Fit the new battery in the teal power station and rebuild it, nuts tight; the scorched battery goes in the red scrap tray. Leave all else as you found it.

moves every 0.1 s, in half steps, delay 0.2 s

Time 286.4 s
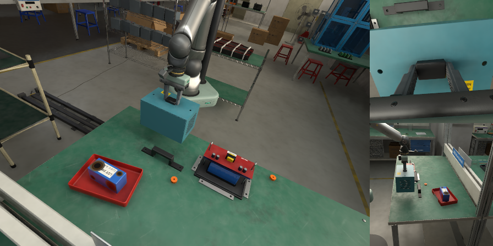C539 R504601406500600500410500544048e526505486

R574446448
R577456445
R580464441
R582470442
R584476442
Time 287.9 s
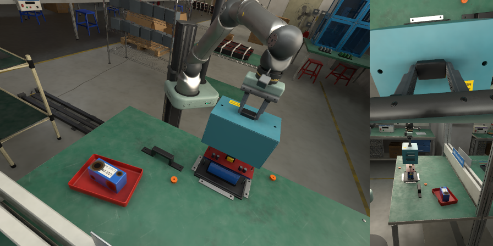C539 R568581362500600500410500544048e551522451

R500568502e513506497
R500570500
R500570500
R498570502
R498570502
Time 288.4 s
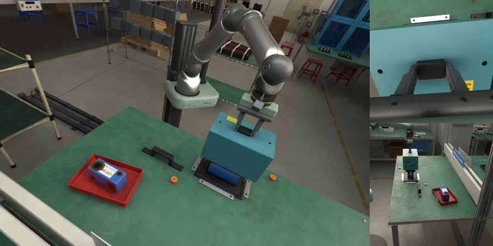C539 R569601362500600500410500544048e554524449

R500568500
R500562500
R500546502
R500530502
R500520500
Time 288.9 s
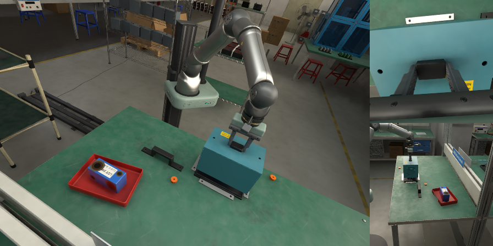C539 R569618362500600500410500544048e556528446

R498520500
R498520502
R500516500
R500506500
R500500500
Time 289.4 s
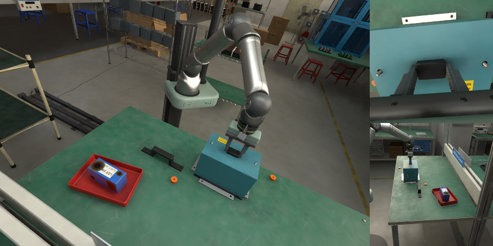C539 R568627362500600500410500544048e557530443

hold
hold
R500502500500500500516
hold
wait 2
R500490500
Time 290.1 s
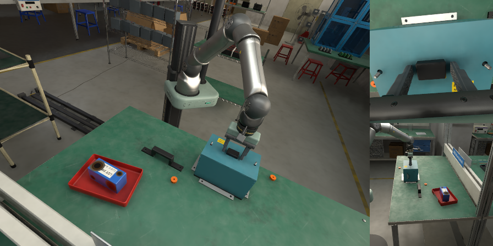C539 R568627362500600500410500544064e557530443

R500472500
R498446502500498500500
R496424501500496500500
R485422503500490500484
R468438506500480500500
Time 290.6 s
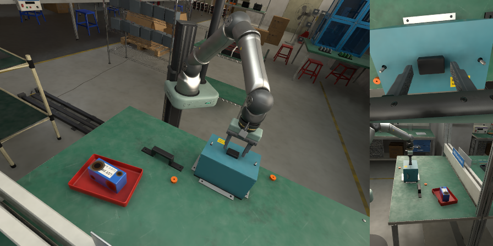C539 R568619362500600500410500543064e555527446

R455464509500472500500
R450488512500466500500
R446504513500464500500
R445514511500464500500
R445522511502464500500
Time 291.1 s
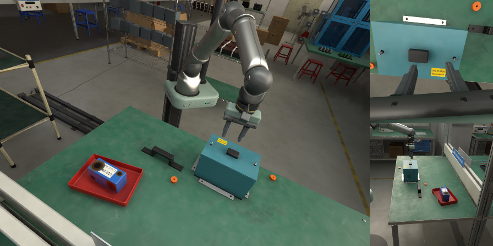C539 R557607364500600500402500520048e547521450

R447528511502464500500
R446530513500464500500
R446532513498464500500
R447534511500464500500
R445534511500464502500
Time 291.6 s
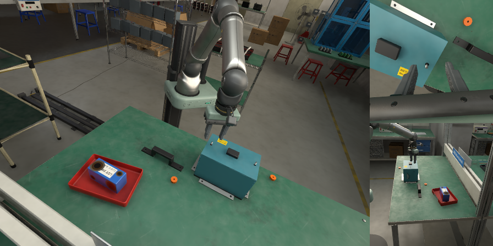C539 R543614367500600500401500488048e541520450

R447532511500464500500
R446530513500464500500
R445534511500464500500
R446534513500464500500
R444532513500464500500
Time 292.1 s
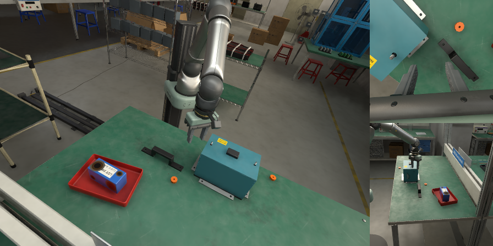C539 R527624371500600500413500451048e532520448

R447532511500464502500
R447532511500464502500
R447532511500464500500
R447532511500466500500
R450530512500468500500
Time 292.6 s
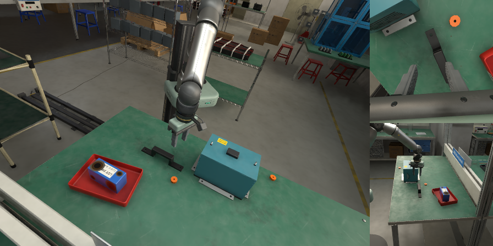C539 R513632373500600500432500426048e526521446

R459524510500474500500
R472516506500482500500
R485508503500490500500
hold
hold
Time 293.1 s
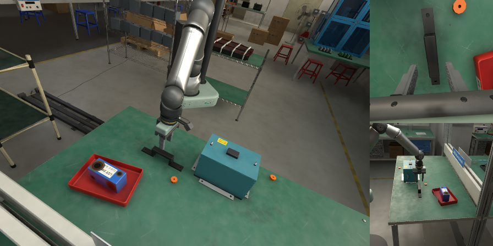C539 R501639376500600500454500411048e518523444

hold
hold
R500512500
R500528498
R500548498
R500560500e500526469
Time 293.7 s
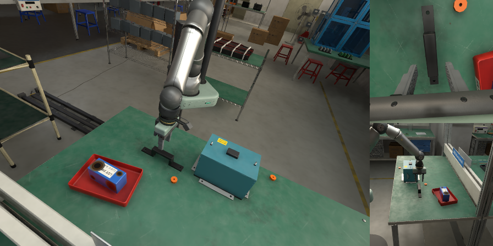C539 R500642376500600500456500410048e517525442

R500556500e502524472
R500544500
R500530502
R500520500
R500510500
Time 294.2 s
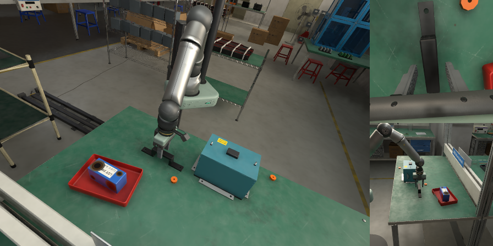C539 R500655376500600500456500410048e517531435

hold
hold
R500500500500500500460
R500500500500500500460
R500500500500500500460
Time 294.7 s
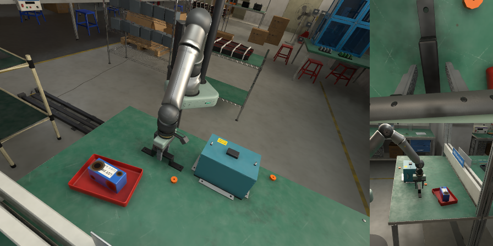C539 R500657376500600500456500410048e517532434

R500500500498500500475
hold
R500500500500500500500
R500490500
R500474500
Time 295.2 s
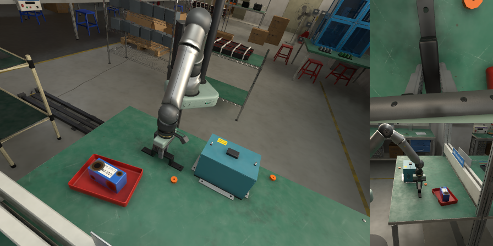C539 R500657376500600500456500410025e517531435

R500466500
R500468500
R500476500
hold
hold
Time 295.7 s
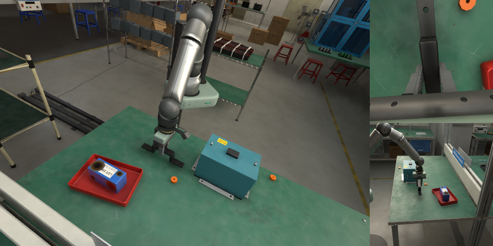C539 R500650376500600500456500410025e517528438

hold
R500482500
R500462500
R500444500
R500432500
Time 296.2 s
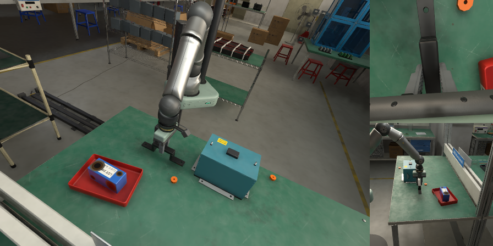C539 R500646376500600500456500410025e517526441

R506420499
R513412497
R530412492
R549418490
R570430486
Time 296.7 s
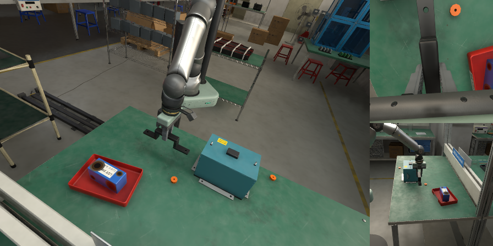C539 R504623375500600500455500410025e520518451

R582444480
R590460480
R594472479
R599482478
R599490478
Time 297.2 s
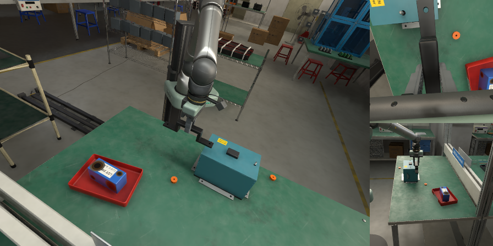C539 R527609371500600500456500410025e528516454

R599494478
R601498478
R601504478
R596510479
R579520482
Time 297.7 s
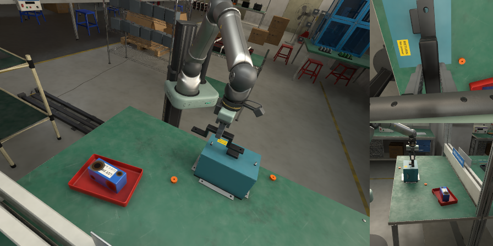C539 R555608365500600500456500410025e538520449

R560528486
R532530492
R511528498
R500526500500500500500
R498522500
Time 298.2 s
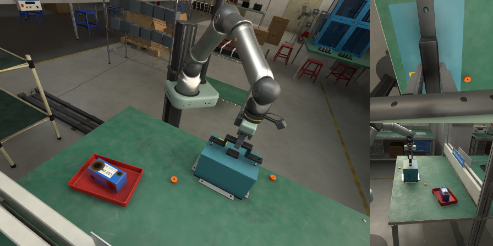C539 R569614362500600500456500410025e544525444

R498520500
R498516502
R500510500
hold
hold
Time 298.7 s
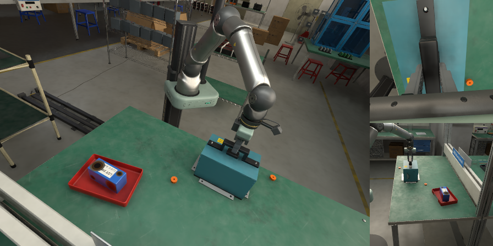C539 R568620362500600500456500410025e545527442

hold
R500500500500500500523
hold
hold
hold
R500490500
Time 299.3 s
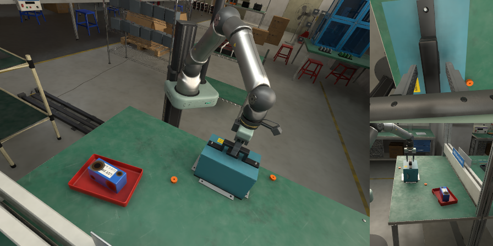C539 R568620362500600500456500410048e545527442

R500474500
R500454500
R500438502
R510442502500504500500
R529462500500510500500
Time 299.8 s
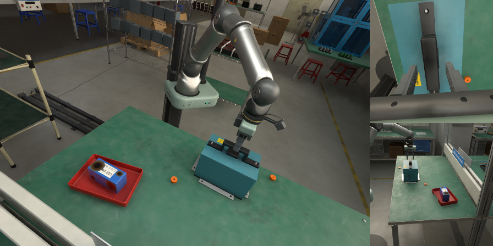C539 R568612362500600500456500410048e544525443

R555488499500518500490
R579510502500528500500
R593524503500534500500
R598532502500534500500
R595536504500534500500e562536487
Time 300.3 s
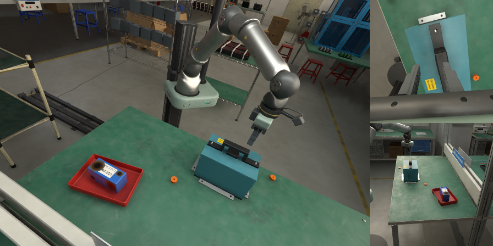C539 R585608363500600500438500422038e552527444

R593540503500534500500
R591544503500532500500
R585550502500530500500
R581558503500530500500
R577564502498528498500
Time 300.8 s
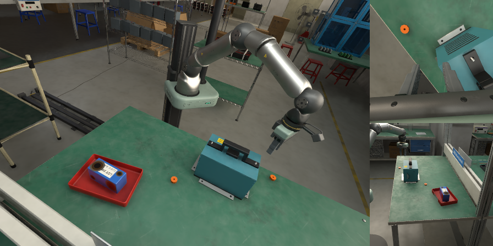C539 R611620364499600500416500445038e568539440

R569572500498524498500
R557580502500520500500
R545586501500516500500
R531584500500510500500
R516570499498506498500
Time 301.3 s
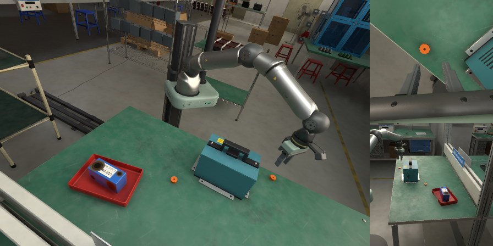C539 R628639364499600500407500464038e579552436

R506548501
R502524500500500500500
R500510500
hold
hold
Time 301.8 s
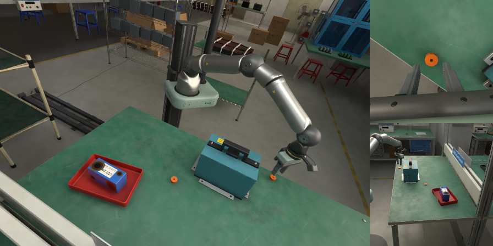C539 R631653364500600500405500468038e583562434

hold
R500514500
R500530500
R500542498
R500544500
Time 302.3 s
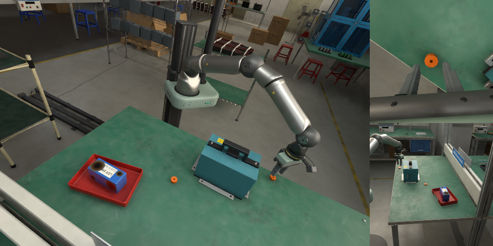C539 R631655364500600500405500467038e583562434

R500534500
R500522500
R500510500
hold
hold
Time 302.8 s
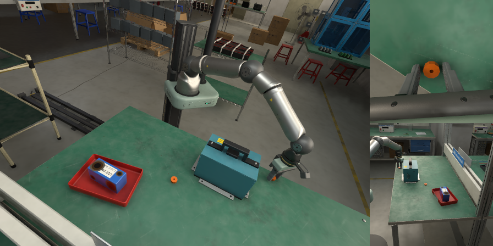C539 R631664364500600500405500467038e584568432

R500500498500500500462
hold
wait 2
R500498500
R500484500
R500468500
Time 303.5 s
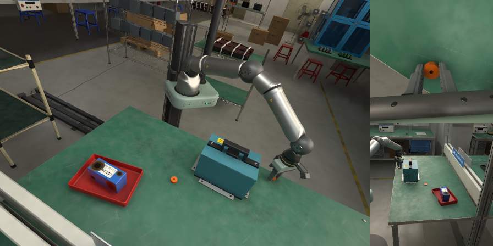C539 R631664364500600500405500467025e584568432

R500464502
R498472502
R500484500
hold
hold
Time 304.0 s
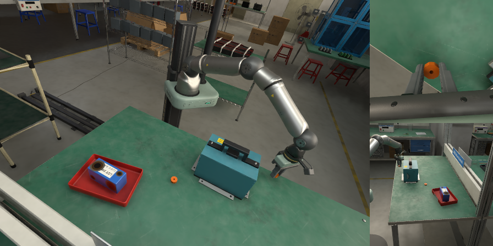C539 R631657364500600500405500467025e583564433

hold
R500480500
R496458499500502500500
R483440494500508500500
R468430489500518500500
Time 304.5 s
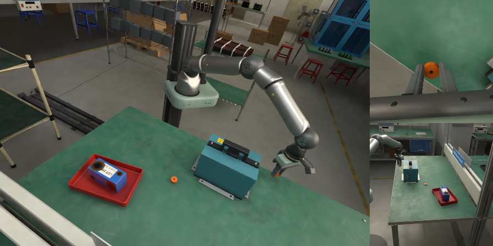C539 R631653364500600500405500468025e583561434

R448428487500528500500
R436432482500534500500
R431436479500536500500
R431438479500538500500
R430438481500538500500
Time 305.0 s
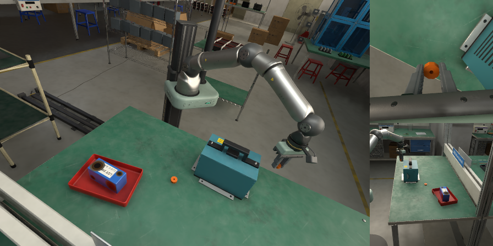C539 R618634360500600500400500491025e575549436

R430438481502536500500
R431438479500536500500
R433440480500536500500
R438450483500534502500
R448466483500528500500
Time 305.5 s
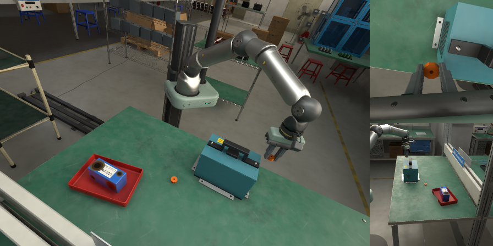C539 R599617355500600500404500527025e566540437

R468490489500518500500
R483506494500508500500
R494508499
hold
R500500500
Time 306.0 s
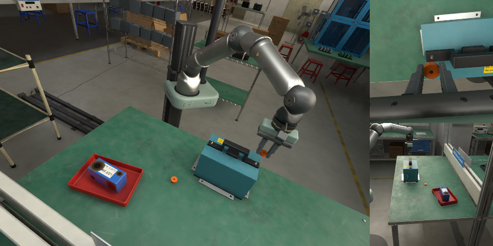C539 R589612351500600500410500544025e563539437

hold
R502502500
R502512500
R500524500
R500534500
R500538500
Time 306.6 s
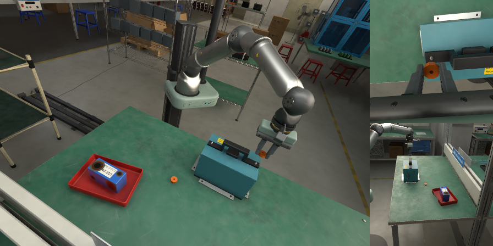C539 R589614351500600500410500544025e563539437

R502534500
R500524500
R500516500
R500512500
hold
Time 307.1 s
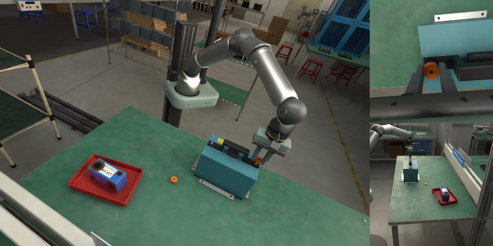C539 R589622351500600500410500544025e564541436

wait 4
R502500498
hold
hold
R502500498500522500500
R502500498500548500500
R502500498500572500500
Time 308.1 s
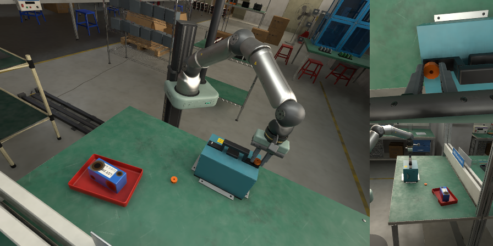C539 R589624352500600500410500544025e564541435

R502500498500592500500e527508508
R502500498500600500500
R502500498500602500500
R502500498500602500500
R502500498500602500500
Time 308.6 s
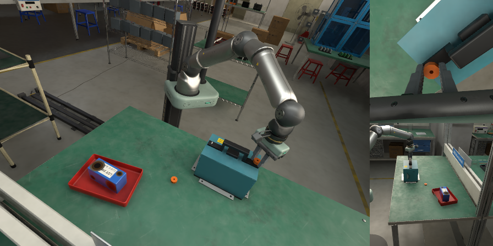C539 R589624352500600500470500595025e570543437

R502500498500602500500
R503500496500602500500
R503500496500602500500
R503500496500600500500
R503500496500582500500
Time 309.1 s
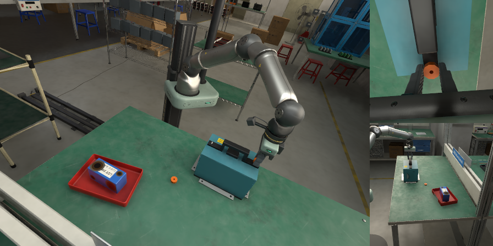C539 R589624352500600500562500578025e576546439

R503500496500558500511
R503498496500530500500
hold
R500500500500502500500
R500502500
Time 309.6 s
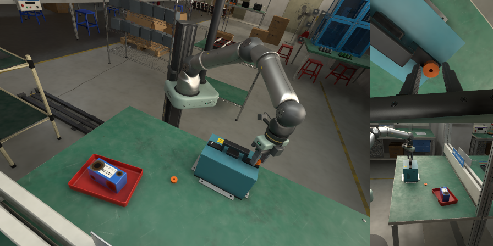C539 R589623351500600500594500534036e578548440

hold
hold
R500500500500476500500
R500500500500450500500
R498500500500424500500
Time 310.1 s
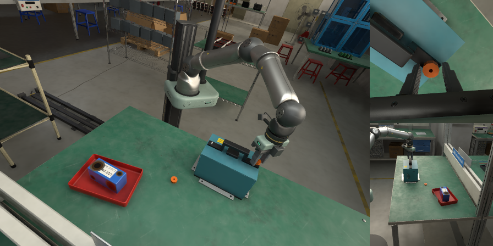C539 R589623351500600500593500536036e578548440

R500500500500402500500
R500498500500394500500e482490496
R500498500500392500500
R500500500500392500500
R500500500500392500500
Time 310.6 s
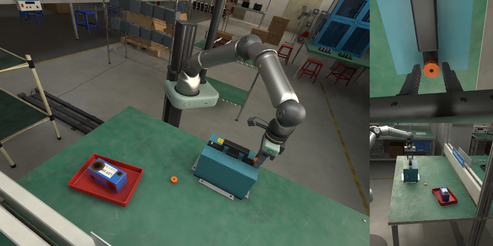C539 R589623352500600500535500594036e574545439

R500500500502392500500
R500500500502392500500
R500500500500392498500
R500500500500392498500
R498500500500392500500
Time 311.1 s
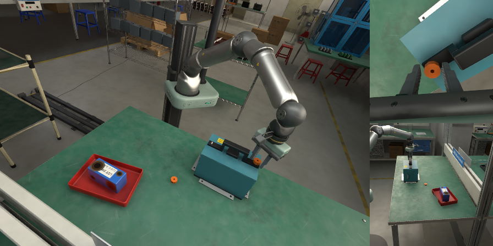C539 R589623351500600500428500570036e566542436

R500500500500392500500
R500500500500392500500
R500500500500392500500
R500498500500392500500
R500498500500392500500
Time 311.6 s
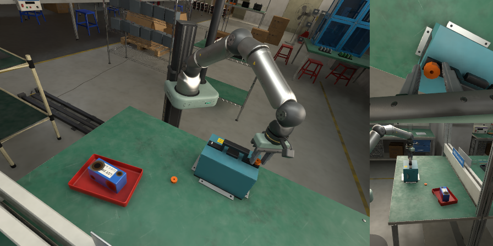C539 R589624351500600500404500473036e560541433

R500500500500392500500e485498495
R500502500500392500500
R500502500500392500500
R500500500500392500500
R500500500500392500500
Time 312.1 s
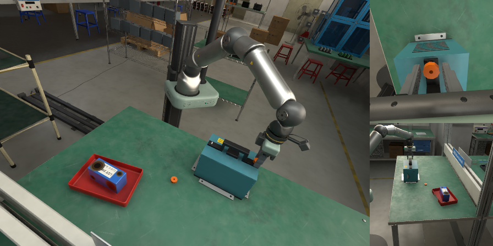C539 R589624351500600500476500403036e554540431

R500500500500392500500
R500500500500392500500
R500500500500392500500
R500500500500392500500
R500500500500394500500
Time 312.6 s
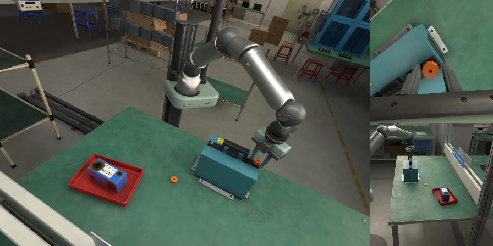C539 R589624352500600500572500431036e548541428

R500500500500392500500
R500500500500396500500
R500500500500416500500
R500500500500444500464
R500500500500490500500
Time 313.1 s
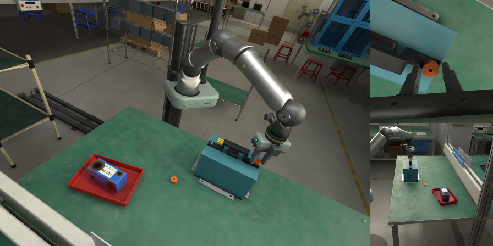C539 R589623351500600500598500519036e542543426

R500500500500538498500
R500500500500576498500
R500500500500598500500
R502500500500606500500
R502500500500608500500
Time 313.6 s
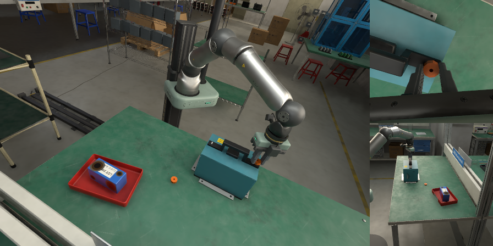C539 R589623351500600500598500478025e544542427

R502500500500608500500
R502500500500608500500
R502500500500608500500
R502500498500608500500
R502500498500610500500
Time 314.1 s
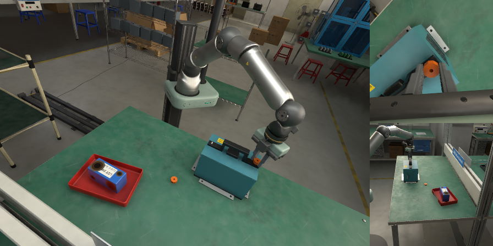C539 R589624352500600500540500408025e549541429

R502500498500608500500
R502500498500608500500
R503500496500608500500
R503500496500608500500
R503500496498608500500
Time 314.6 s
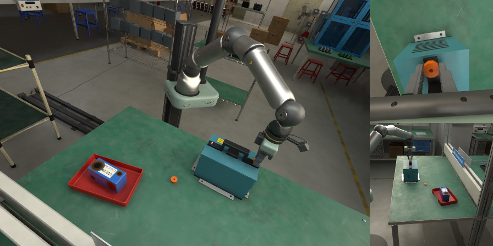C539 R589624352500600500432500426025e556540432

R503500496498608500500
R503502496498608500500e530506511
R501502496498608500500
R501502496500608500500
R501502496500608500500
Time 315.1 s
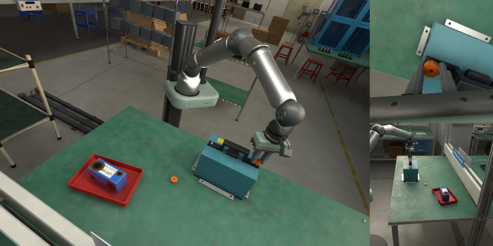C539 R589624352500600500402500522025e563541435

R501502496500610502500
R501502496500610502500
R500502498500608500500
R500502498500608500500
R498502498500608502500
